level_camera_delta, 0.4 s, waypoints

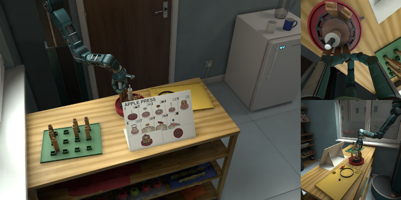R -201 1188 1457, -2 99 -16, -77 -12 -62, 4, tips 0 -11 152, 7 4 151, -10 6 152. Base. Camera 1344, 0 65 76, 100 1 0

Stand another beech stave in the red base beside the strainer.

R500512500500500500497t500501500i500500500m502499499 B500500500
